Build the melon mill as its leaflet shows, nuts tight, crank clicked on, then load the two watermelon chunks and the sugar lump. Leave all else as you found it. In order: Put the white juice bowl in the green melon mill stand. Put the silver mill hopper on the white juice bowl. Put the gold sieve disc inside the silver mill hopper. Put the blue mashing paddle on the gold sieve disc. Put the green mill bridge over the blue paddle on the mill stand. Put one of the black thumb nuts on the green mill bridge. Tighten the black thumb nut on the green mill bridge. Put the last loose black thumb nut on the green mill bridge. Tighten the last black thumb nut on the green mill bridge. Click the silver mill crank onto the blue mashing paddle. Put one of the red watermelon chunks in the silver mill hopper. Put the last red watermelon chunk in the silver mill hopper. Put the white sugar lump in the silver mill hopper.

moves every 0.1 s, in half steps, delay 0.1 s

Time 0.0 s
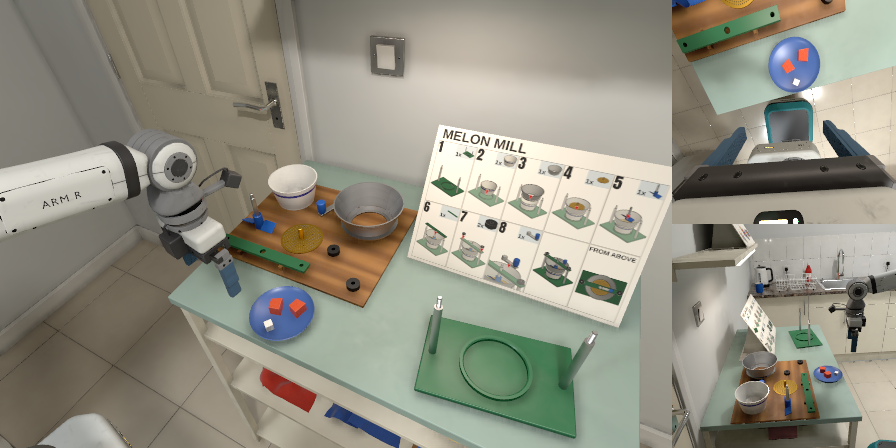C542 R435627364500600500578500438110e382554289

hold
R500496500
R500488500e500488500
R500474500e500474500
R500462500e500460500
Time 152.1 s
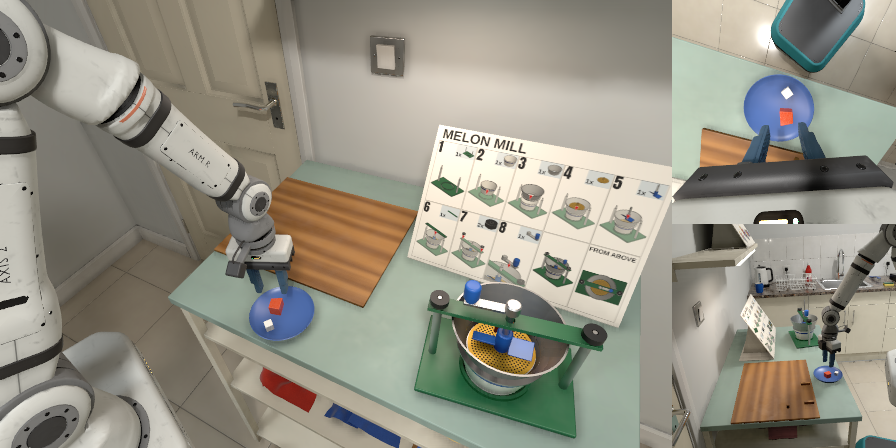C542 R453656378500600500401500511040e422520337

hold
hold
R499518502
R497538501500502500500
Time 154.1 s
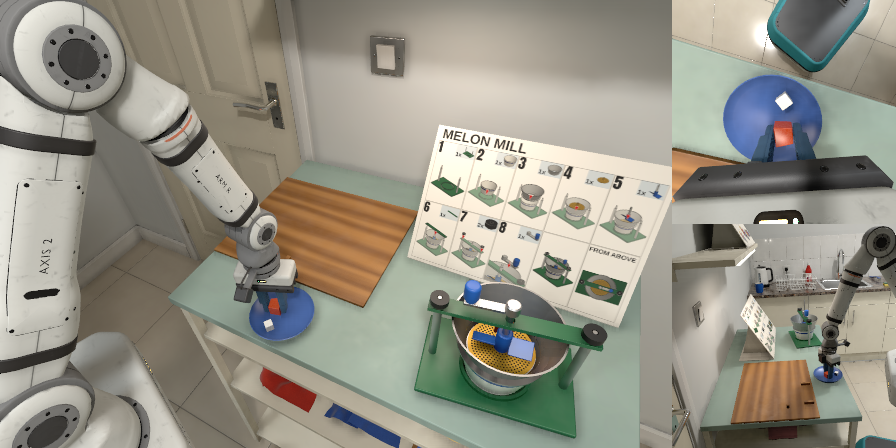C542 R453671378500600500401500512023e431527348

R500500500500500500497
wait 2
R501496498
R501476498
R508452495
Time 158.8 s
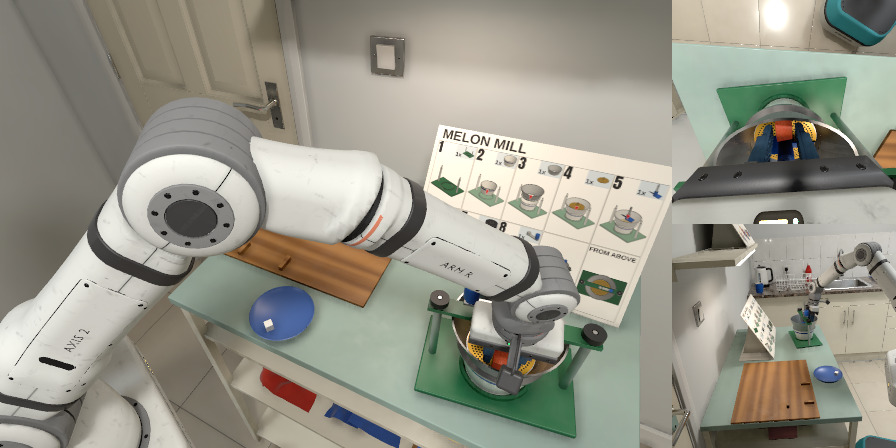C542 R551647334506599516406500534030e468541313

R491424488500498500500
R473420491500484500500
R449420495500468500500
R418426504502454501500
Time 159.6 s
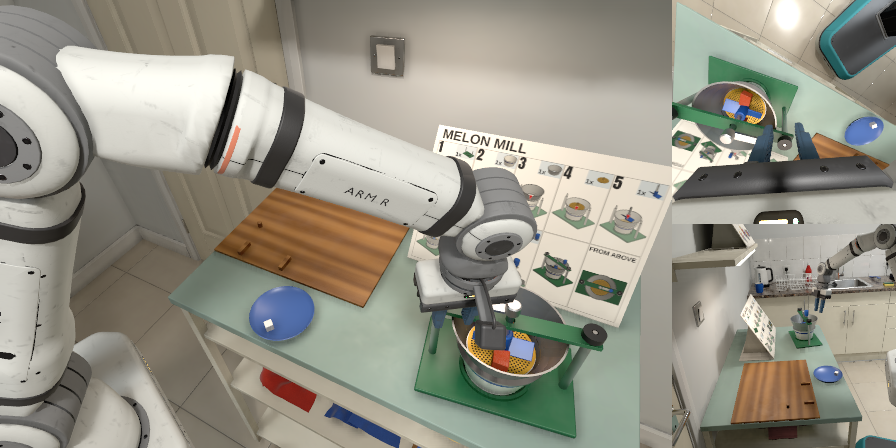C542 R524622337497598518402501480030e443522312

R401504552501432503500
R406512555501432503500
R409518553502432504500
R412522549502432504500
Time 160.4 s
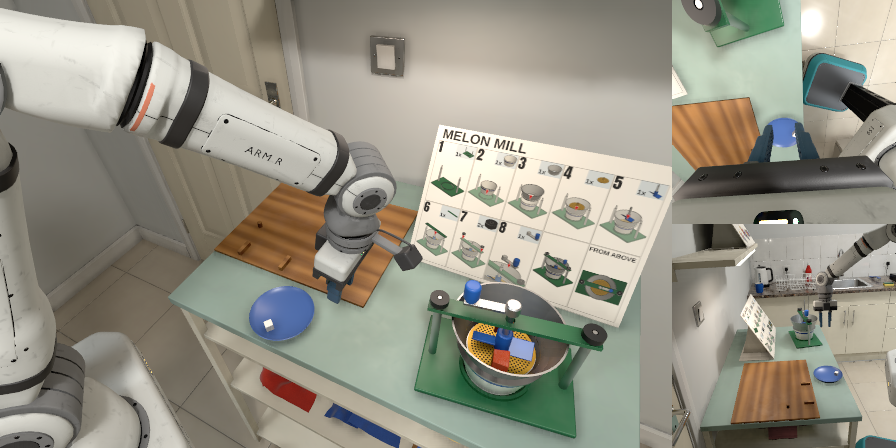C542 R485629356481598508462500408030e429517319

R412544545501432503500
R408552543501434503500
R407560542501434503500
R413572536500438504500
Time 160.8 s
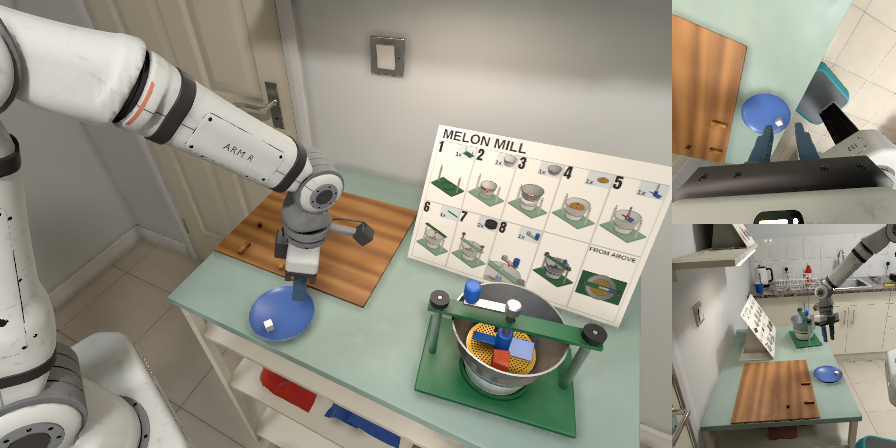C542 R466640365478597498510500400030e426518326

R421576529500446504500
R446568516501462503500
R468552506502476501500
R487528499502488501500
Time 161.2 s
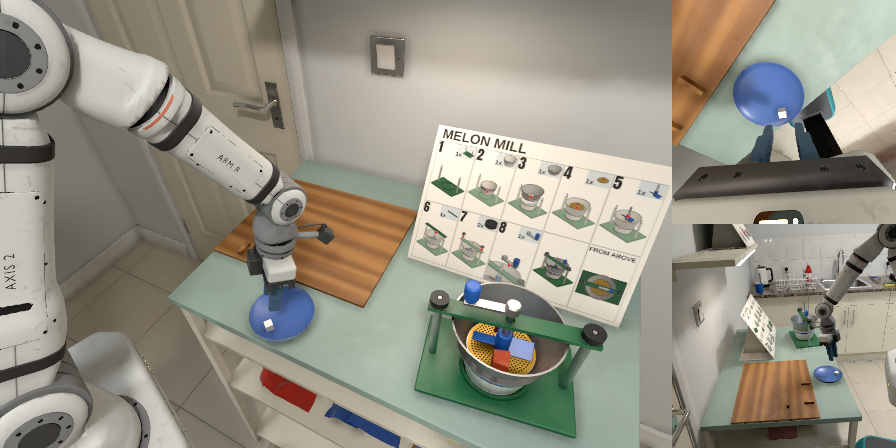C542 R454654369478597490539500408030e429521336

R497510501
hold
hold
R497516501500502500500
R493536500500504500500
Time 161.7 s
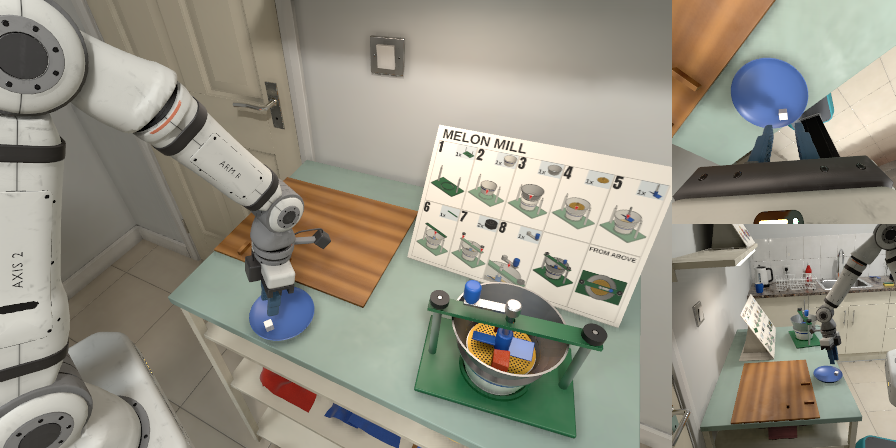C542 R454656369478597490540500408030e430522337

R489550498
R489552495
R489546495
R490538497501500498497
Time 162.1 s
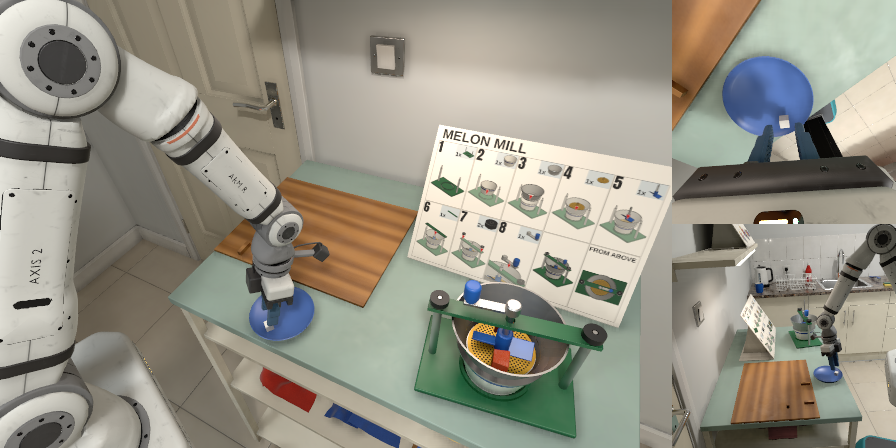C542 R452666368477597491539500408030e435527343

R495522497
hold
R500500500500500500497
hold
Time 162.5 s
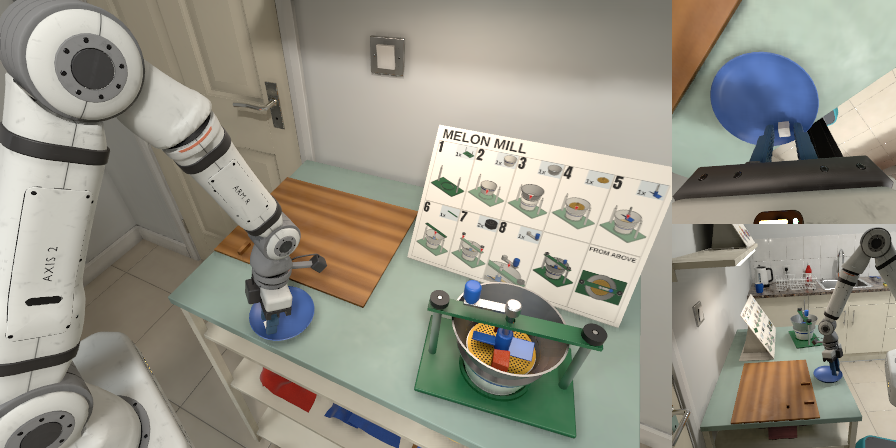C542 R451670368478597491539500408024e437528345

R500500500500500500497
hold
R500498500500500500497
R500500500
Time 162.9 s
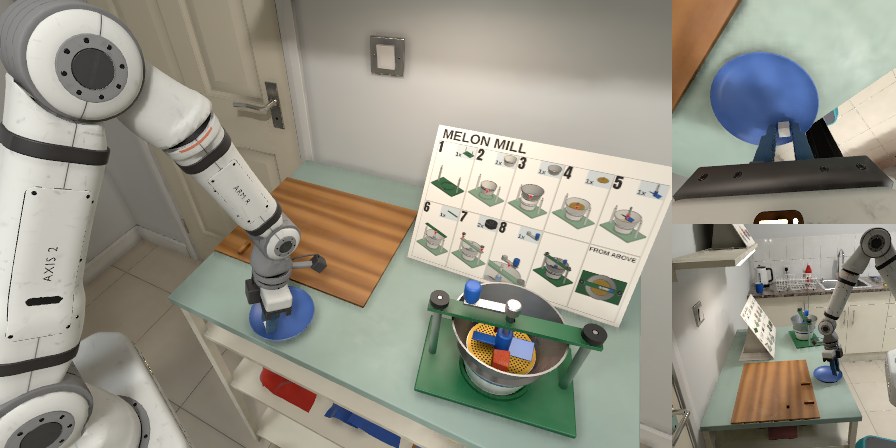C542 R451670368478597491539500408018e437528345

R500500500500500500497
hold
R500500500500500500497
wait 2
R500496500
R503478499
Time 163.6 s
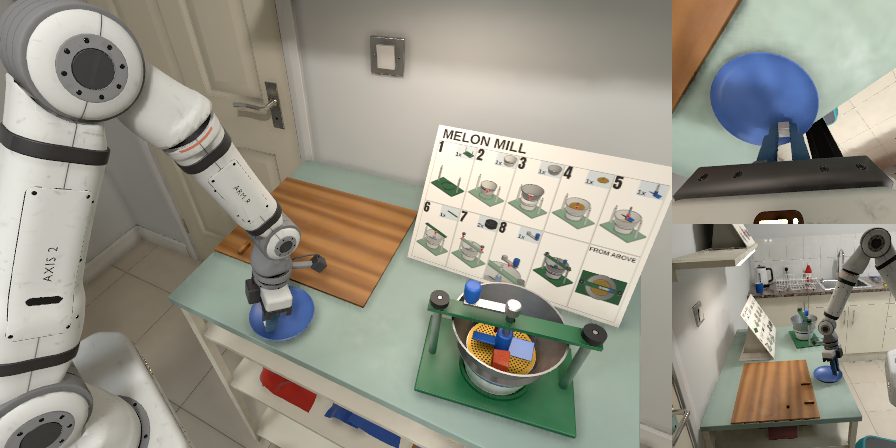C542 R451670368478597491539500408015e436528345

R510454499
R537432497
R564422495
R588422495499492502500
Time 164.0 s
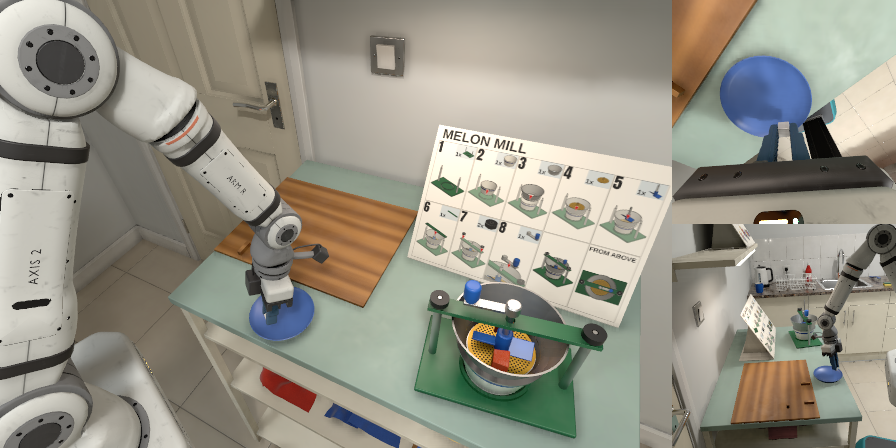C542 R456659368478597491539500408015e433523337

R599426495497484501500
R608434496498476499500
R614440494500472500500
R615446493500468500500
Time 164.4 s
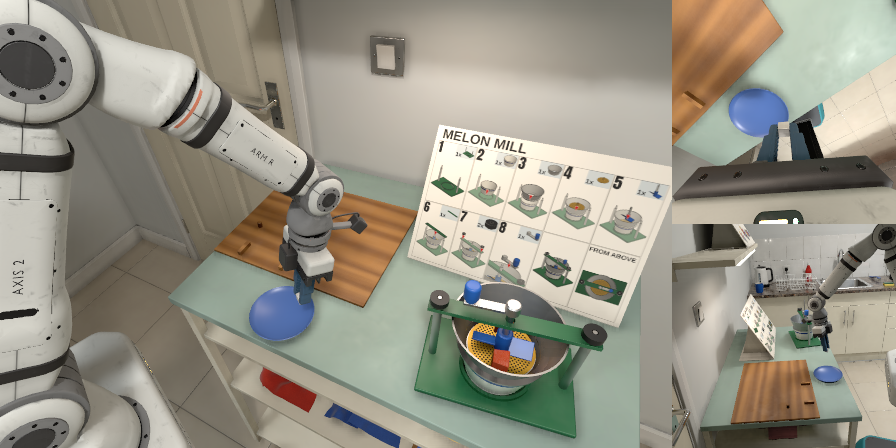C542 R476644367479597488550500413015e436523333

R616448494498466499500
R618452495498464499500
R620454496498464499500
R622460492498464499500
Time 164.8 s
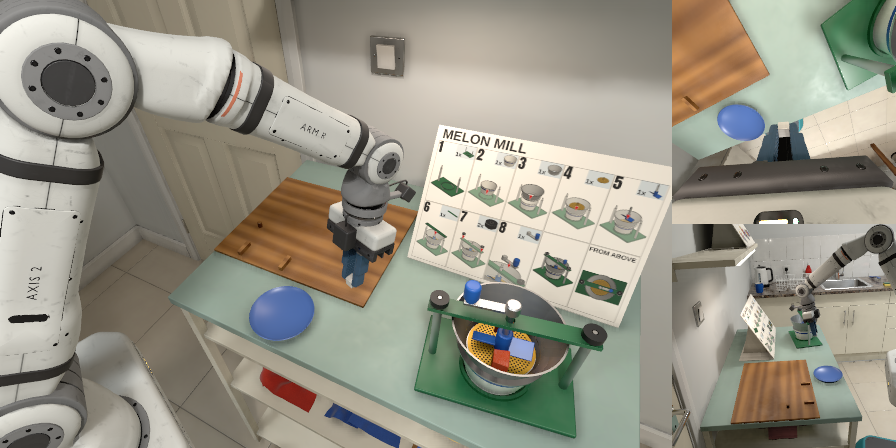C542 R500634366482597483570500428015e446528334

R621464489500464500500
R622472485500464500500
R624478482499466497500
R623490474499468497500
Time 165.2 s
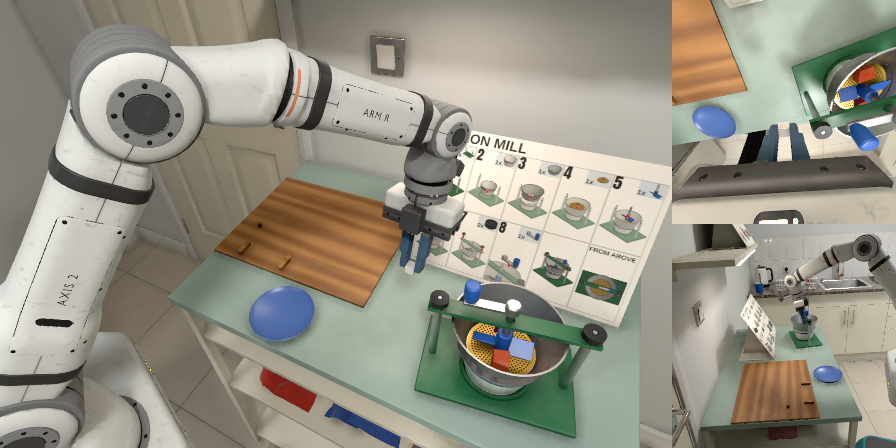C542 R526627364487597479586501448015e458538335

R620504468501472498500
R614520462500480500500
R603532462498486499500
R573538469
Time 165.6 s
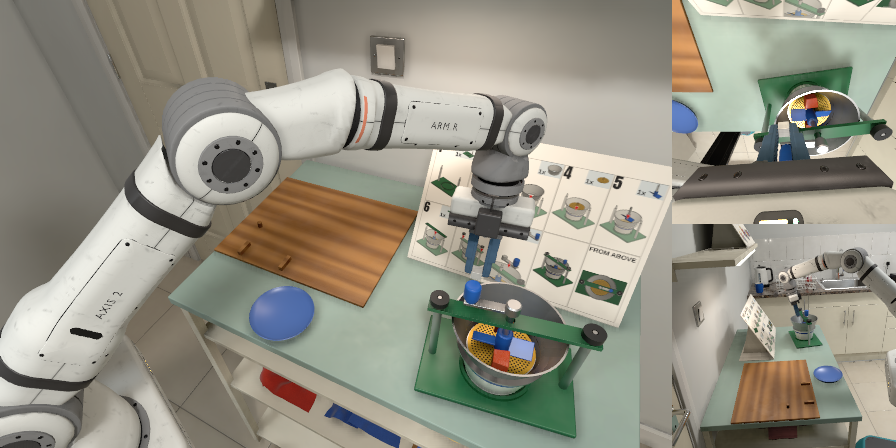C542 R550628357490597477593501464015e474554335

R541536478
R516522489501500498500
hold
hold
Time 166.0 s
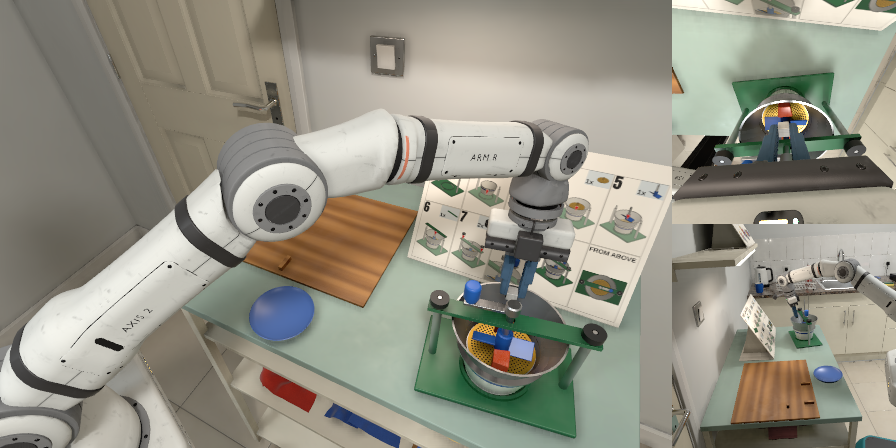C542 R558634353491597477594500466015e478559334

R499500502
hold
hold
R499516497
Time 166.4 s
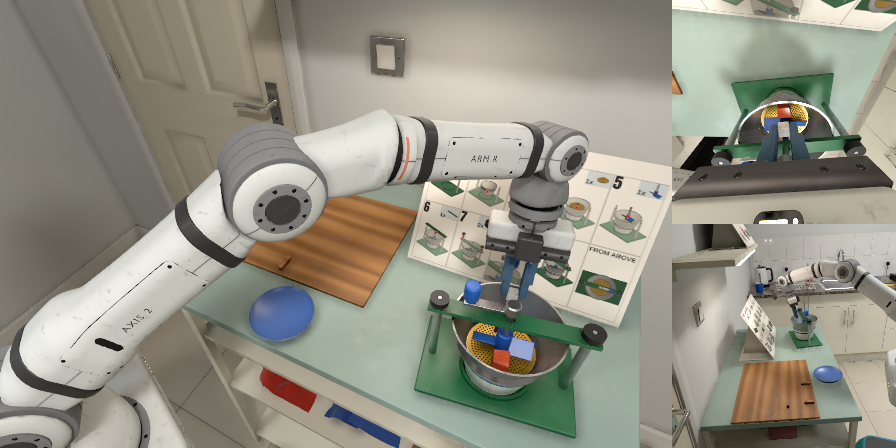C542 R558634353492597477594500466015e478559334

R499534495
R496548491
R496548488
R496538491
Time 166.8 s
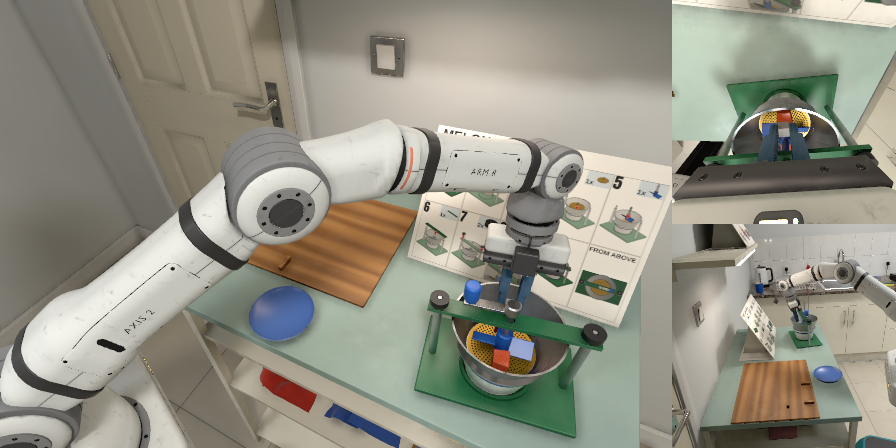C542 R558643352491597477594500466015e479560334

R499524495
R499512497
hold
hold
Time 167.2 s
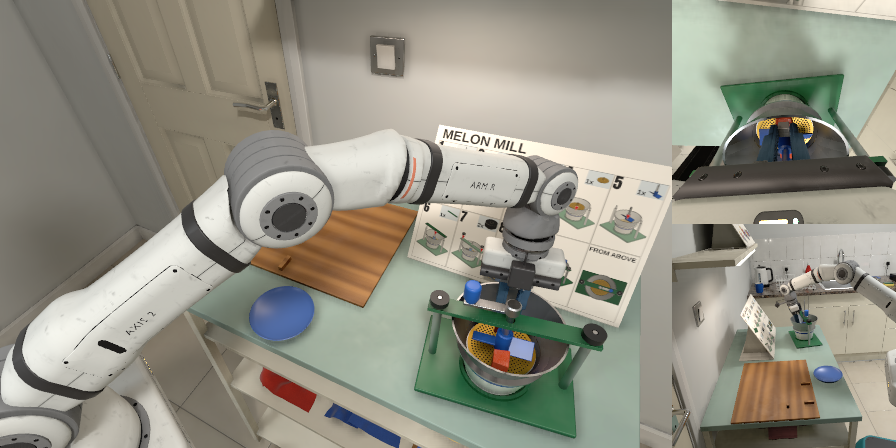C542 R558646351492597477594500466015e479561334

hold
R500498500500500500507
R502496501
R501482505
R504464509
R503444514
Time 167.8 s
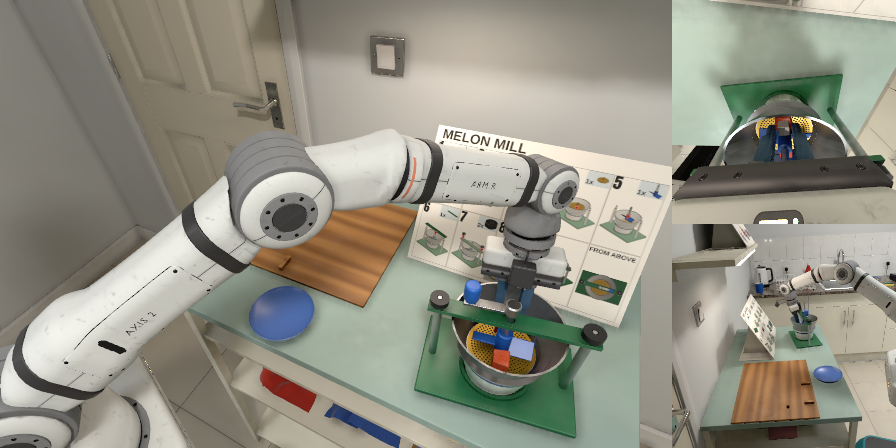C542 R558644352492597477594500466022e479561334

R505434515
R505430515
R505432515500500500540
R505432515500500500540
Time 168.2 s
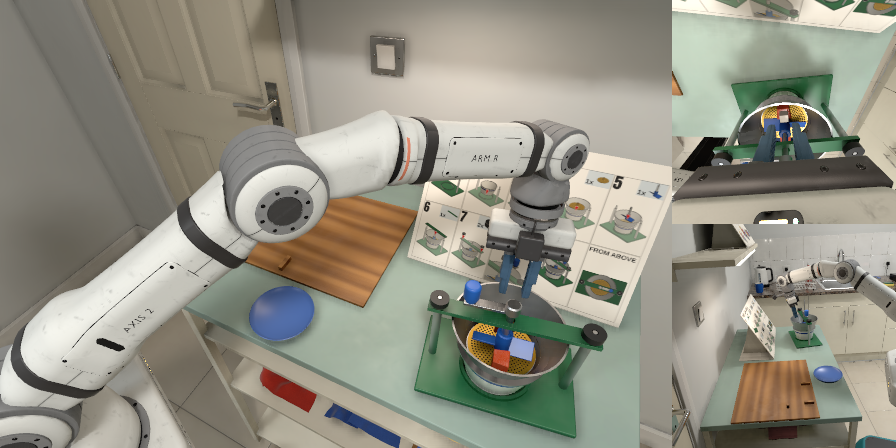C542 R559630355492597477594500466022e478560335

R505434515500500500540
R503444514500500500540
R503456511500500500535
R501476505
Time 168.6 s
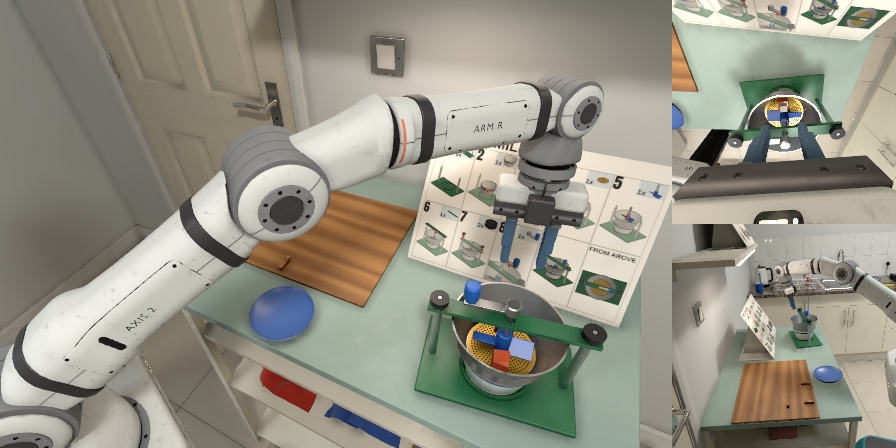C542 R560618358492597477594500466048e479561336

hold
R500500500
hold
hold
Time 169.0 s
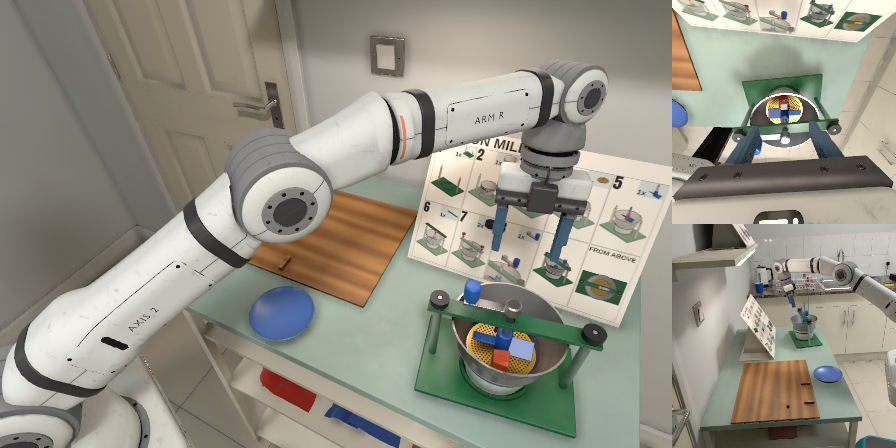C542 R560616358492597477594500466070e479562336

hold
hold
hold
hold
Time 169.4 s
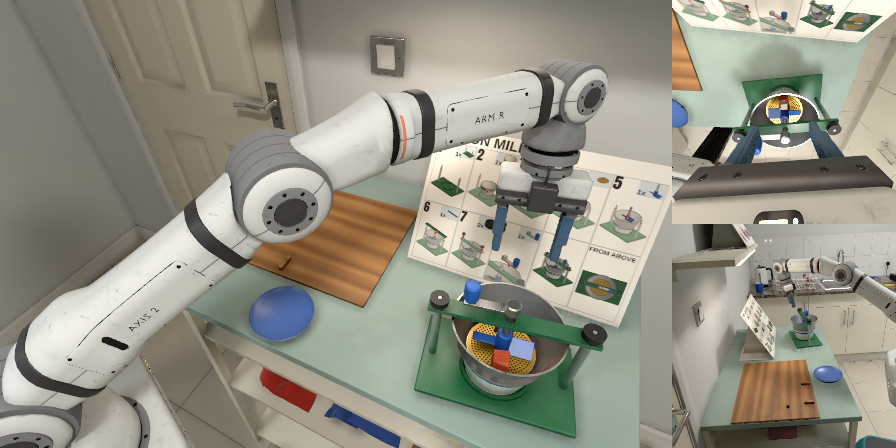C542 R560616358492597477594500466070e479562336

hold
hold
hold
hold
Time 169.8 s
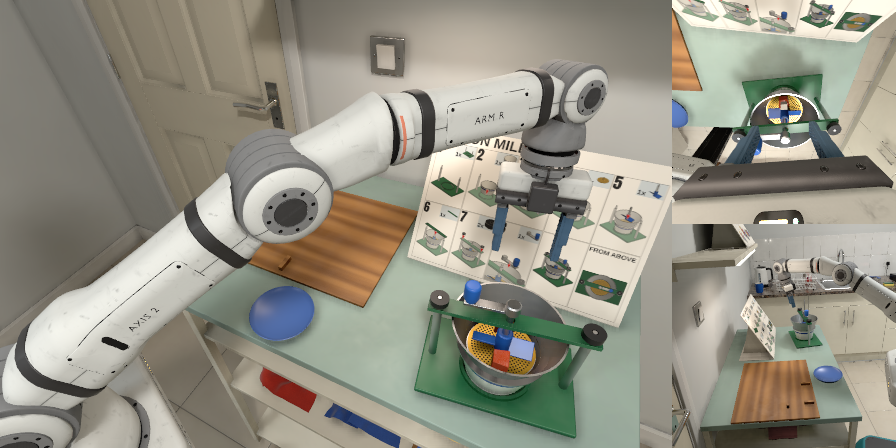C542 R560616358492597477594500466070e479562336

done
